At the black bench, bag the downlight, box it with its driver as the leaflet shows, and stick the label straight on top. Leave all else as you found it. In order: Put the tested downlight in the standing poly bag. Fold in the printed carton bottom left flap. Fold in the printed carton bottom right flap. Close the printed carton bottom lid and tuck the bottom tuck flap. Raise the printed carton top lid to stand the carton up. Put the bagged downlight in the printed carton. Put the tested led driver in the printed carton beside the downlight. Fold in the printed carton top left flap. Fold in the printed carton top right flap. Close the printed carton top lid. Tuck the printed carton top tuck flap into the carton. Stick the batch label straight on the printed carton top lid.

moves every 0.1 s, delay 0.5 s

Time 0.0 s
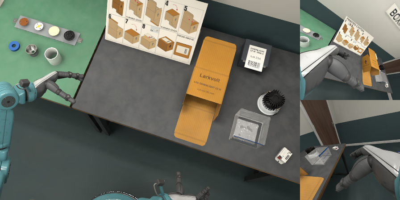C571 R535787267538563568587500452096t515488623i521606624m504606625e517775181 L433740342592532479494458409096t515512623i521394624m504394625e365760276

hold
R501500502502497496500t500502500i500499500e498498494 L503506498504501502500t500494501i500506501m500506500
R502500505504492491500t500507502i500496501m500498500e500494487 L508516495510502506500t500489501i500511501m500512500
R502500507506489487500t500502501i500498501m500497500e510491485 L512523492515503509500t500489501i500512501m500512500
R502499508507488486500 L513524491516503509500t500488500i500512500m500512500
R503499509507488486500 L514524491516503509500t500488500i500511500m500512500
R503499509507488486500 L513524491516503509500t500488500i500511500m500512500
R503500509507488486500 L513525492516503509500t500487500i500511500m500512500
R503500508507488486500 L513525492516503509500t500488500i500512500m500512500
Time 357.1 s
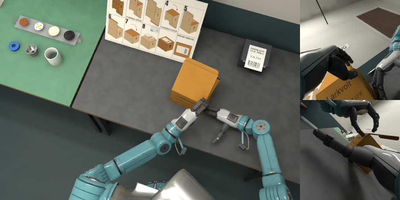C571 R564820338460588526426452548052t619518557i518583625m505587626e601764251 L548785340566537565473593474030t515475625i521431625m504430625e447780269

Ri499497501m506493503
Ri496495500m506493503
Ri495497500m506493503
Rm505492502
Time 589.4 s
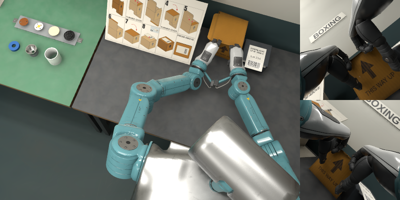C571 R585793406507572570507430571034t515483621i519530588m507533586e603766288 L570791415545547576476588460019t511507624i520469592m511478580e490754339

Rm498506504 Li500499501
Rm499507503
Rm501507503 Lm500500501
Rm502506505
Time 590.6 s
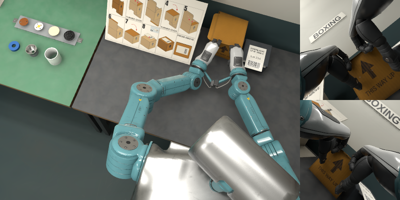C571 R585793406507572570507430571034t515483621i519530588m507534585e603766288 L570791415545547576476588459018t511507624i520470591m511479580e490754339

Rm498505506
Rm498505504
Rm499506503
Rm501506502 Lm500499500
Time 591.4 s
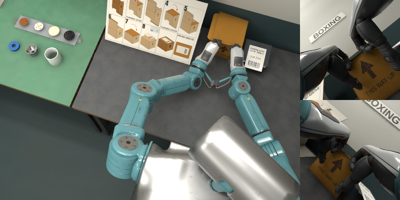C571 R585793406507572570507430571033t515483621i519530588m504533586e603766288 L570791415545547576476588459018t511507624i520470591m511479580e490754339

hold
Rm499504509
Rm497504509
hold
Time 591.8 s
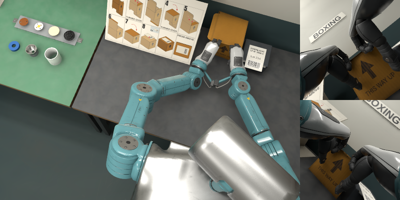C571 R585793406507572569507430571034t515483621i519530588m506534584e603766289 L570791415545547576476588459018t511507624i520470591m511478579e490754339

Rm498504507
Rm498505505
Rm499505503
Rm500506502
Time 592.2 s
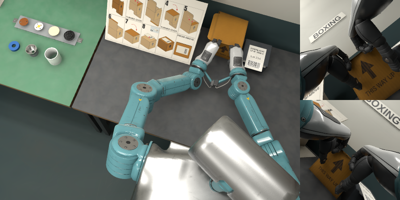C571 R585793406507572570507430571033t515483621i519530588m507533588e603766288 L570791415545547576476588459018t511507624i520470591m511478579e490754339

Rm502506502
hold
Rm502504507
Rm502504509 Lm500500501
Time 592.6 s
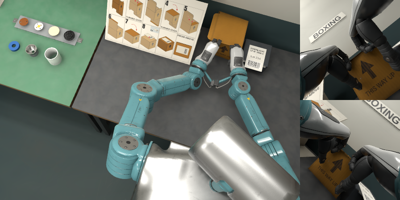C571 R585793406507572570507430571033t515483621i519530588m503533587e603766288 L570791415545547576476588459018t511507624i520470591m511478579e490754339

hold
Rm500503508
Rm498503508
Rm497503508
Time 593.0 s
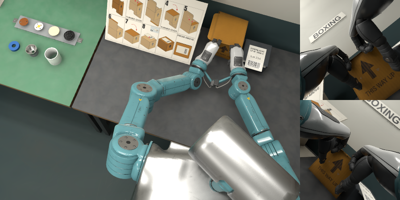C571 R585793407507572569507430571034t515483621i519530588m506534583e603766289 L570791415545547576476588459018t511507624i520470591m511478579e490754339

Lm500500501
Rm498504507 Lm500500501
Rm499505506 Lm500499500
Rm500505505 Lm500499500
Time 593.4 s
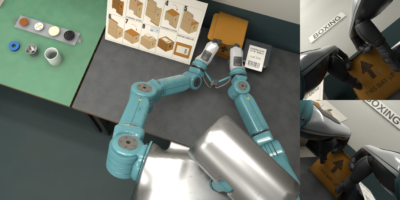C571 R585793407507572569507430571033t515483621i519530588m507533587e603766289 L570791415545547576476588459018t511507624i520470591m511479579e490754339

Rm501506503 Lm500500501
Rm502506503 Lm500500501
Rm502506503
Rm502506506
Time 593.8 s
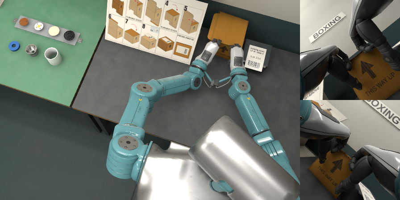C571 R585793406507572569507430571033t515483621i519530588m504532588e603766288 L570791415545547576476588459018t511507624i520470591m511479579e490754339

R504508508m501505508 L501508508
R505508508 L501508510
R506508509m498503508 L502508511
Rm497503508 L502508511m500500501
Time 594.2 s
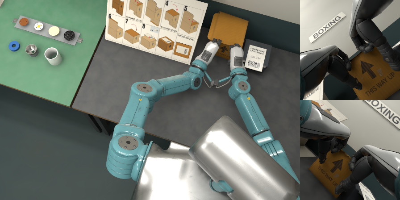C571 R585793407507572569507430571034t515483621i519530588m506534584e603766289 L570791415545547576476588459018t511507624i520470591m511478578e490754339

Rm497502507
Rm498503508 L502509511
Rm498503508
Rm499504507 Lm500500501
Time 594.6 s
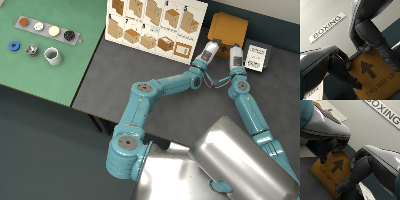C571 R585793407507572569506430571034t515483621i519531588m508534585e603765289 L570791416545547576476588459018t511507624i520470590m511479578e490754339

Rm501505506 Li500499501
Rm502507504
Rm502507503
Rm502507502 Li500499502m500499501
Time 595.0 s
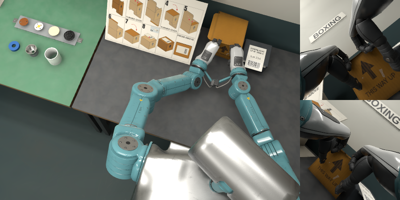C571 R585793407507572570507430571033t515483621i519530588m504532588e603765289 L570791416545547576476588460018t511508624i520471589m511479577e491754339

Rm502506504
Rm501505507 Li500499501
Rm499504509 Lm500500501
Rm497503509
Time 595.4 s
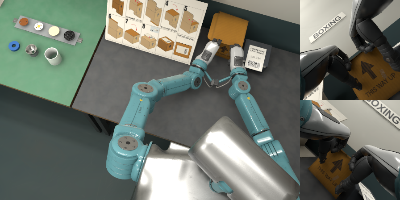C571 R585793407507572570507430571033t515483621i519530588m505533585e603765289 L570791416545547576476588460018t511508624i520471589m511479577e491754339

hold
R505508509m498503508
Rm498503508
Rm499503508
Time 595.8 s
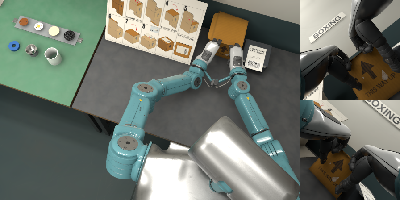C571 R585793407507572569506430571034t515483621i519530588m508534584e603765289 L570791416545547576476588460018t511508624i520471588m511479577e491754339

Rm500504508
Rm502505506
Rm502506505
Rm502507503
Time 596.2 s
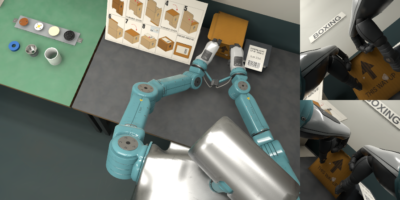C571 R585793407507572570507430571033t515483621i519530588m504532587e603765289 L570791416545547576476588460018t511508624i520471588m511479577e491754339

Rm502507503
Rm501507503
Rm500506506
Rm498504509
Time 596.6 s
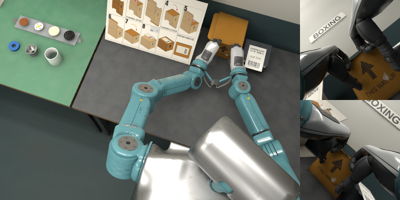C571 R585793407507572570507430571033t515483621i519530588m505532587e603765289 L570791416545547576476588460018t511508624i520471588m511479577e491754339

Rm497503508 Li500500501m500500501
hold
Rm498503508
Rm499503508
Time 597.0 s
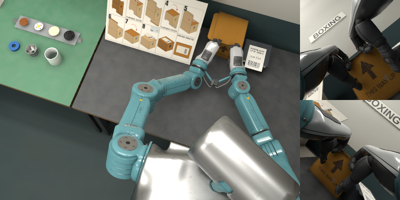C571 R585793407507572569506430571034t515483621i519530588m508535583e603765289 L570791416545547576476588460018t511508624i520471588m511479577e491754339

Rm500503508
Rm501503507 Lm500499500
Rm502504507
Rm502505506
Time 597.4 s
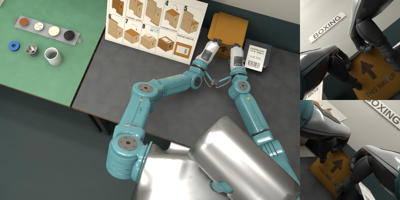C571 R585793407507572569507430571034t515483621i519530588m505533585e603765289 L571791416544547576476588460018t511508624i520471588m511480577e491754339

Rm502506505 Lm500500501
Rm501507504
Rm500507503
Rm498506504
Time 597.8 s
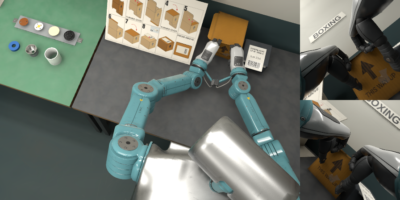C571 R585793407507572570507430571033t515483621i519530588m505532588e603765289 L570791416544547576476588460018t511508624i520471588m511479576e491754339

Rm497505506
Rm497504509
hold
Rm499503508
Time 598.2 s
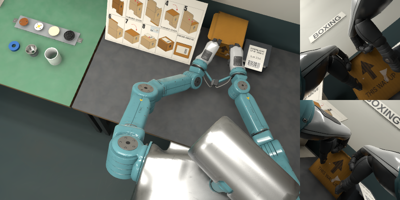C571 R585793407507572569506430571034t515483621i519530588m508534585e603765289 L570791416544547576476588460018t511508624i520471588m511479576e491754339

Rm500503508
hold
Rm502503507
Rm502504506
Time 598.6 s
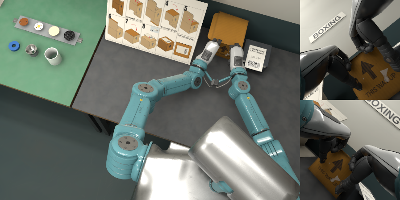C571 R585793407507572569507430571034t515483621i519530588m505534586e603765289 L571791416544547576476588459018t511508624i520472588m511480576e491754339

Rm502505505
Rm501505503
Rm500506502
Rm498506503
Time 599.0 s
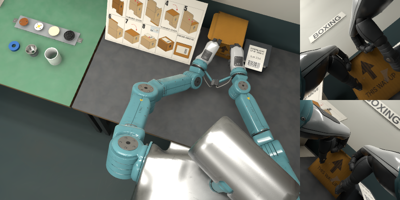C571 R585793407507572570507430571033t515483621i519530588m505532588e603765289 L571791416544547576476588460018t511508624i520472588m511480576e491754339

Rm497506505
Rm497505508
Rm498505509
Rm499504509
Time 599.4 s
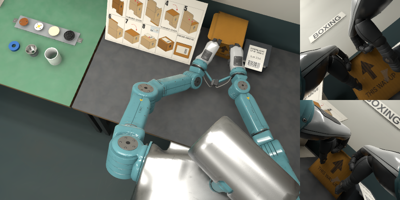C571 R585793407507572570507430571033t515483621i519530588m507533586e603765289 L571791416544547576476588459018t511508624i520472588m511480576e491754339

Rm501504509
Rm502504508
Rm502503508
Rm502503507
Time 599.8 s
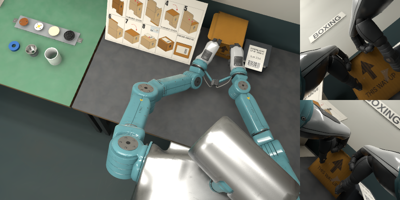C571 R585793407507572569507430571034t515483621i519530588m504534585e603765289 L571791416544547576476588459018t511508624i520472588m511480576e491754339

Rm502503506
Rm501504505
Rm500505503
Rm498506502
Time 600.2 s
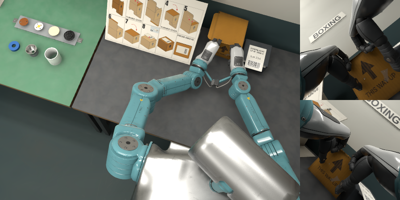C571 R585793407507571570507430571033t515483621i519530588m505533587e603765289 L571791416544547576476588459018t511508624i520472588m511480576e491754339

Rm497506501
hold
Rm498505506 L501509510
R504508509m499504509 L502509511
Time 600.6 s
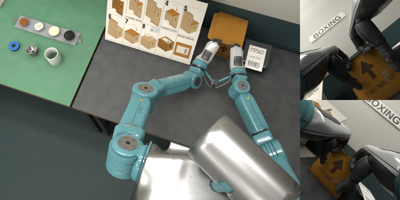C571 R585793407507572570506430571033t515483621i519530588m507532587e603765289 L571791416544547576476588459018t511508624i520472588m511480576e491754339

R504508510m500503508 L502509512
Rm502503508 Lm500500501
Rm502503508 Li500499501
Rm502504509
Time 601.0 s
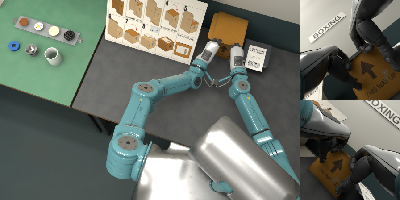C571 R585793407507572569507430571034t515483621i519530588m504534583e603765289 L571791416544547576476588459018t511508624i520472588m511480576e491754339

Rm502505510 Lm500499500
Rm501506510
hold
Rm498506508 Li500499501m500500501
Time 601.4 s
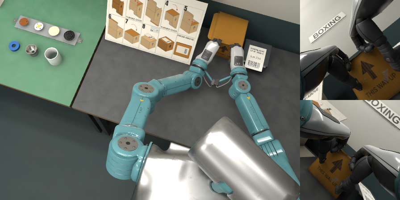C571 R585793407507571570507430571033t515483621i519530588m505533585e603765289 L571791416544547576476588460018t511509624i520472588m511480576e491754339

Rm497506507
Rm497507505
Rm498507504
Rm499507504
